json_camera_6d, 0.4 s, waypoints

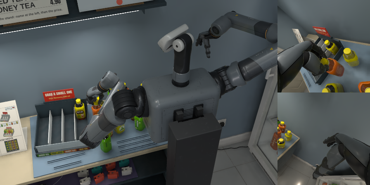R 344 -228 1728, 3 75 66, -28 -63 72, 96, tips 17 -13 122, 29 106 123, 6 107 125, -18 107 121. L -243 54 1861, 3 75 66, 98 12 -18, 19, tips 17 -30 123, 25 -65 124, 6 -65 124, -13 -41 58. Camera 1476, -3 -75 -66
{"right": {"position": [0.344, -0.228, 1.728], "rotation": [-0.960, 0.205, -0.190, -0.278, -0.630, 0.725], "gripper": 0.096, "thumb": [0.017, -0.013, 0.122], "index": [0.029, 0.106, 0.123], "middle": [0.006, 0.107, 0.125], "ring": [-0.018, 0.107, 0.121]}, "left": {"position": [-0.243, 0.054, 1.861], "rotation": [0.212, -0.649, 0.731, 0.977, 0.116, -0.180], "gripper": 0.019, "thumb": [0.017, -0.030, 0.123], "index": [0.025, -0.065, 0.124], "middle": [0.006, -0.065, 0.124], "ring": [-0.013, -0.041, 0.058]}}

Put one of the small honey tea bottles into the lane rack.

{"right": {"position": [0.344, -0.228, 1.727], "rotation": [-0.960, 0.206, -0.190, -0.278, -0.631, 0.724], "gripper": 0.096, "thumb": [0.017, -0.013, 0.122], "index": [0.029, 0.106, 0.124], "middle": [0.006, 0.107, 0.125], "ring": [-0.018, 0.107, 0.121]}, "left": {"position": [-0.349, -0.002, 1.809], "rotation": [0.328, -0.630, 0.704, 0.944, 0.193, -0.267], "gripper": 0.004, "thumb": [0.020, -0.054, 0.114], "index": [0.024, -0.052, 0.120], "middle": [0.006, -0.052, 0.119], "ring": [-0.013, -0.042, 0.057]}}
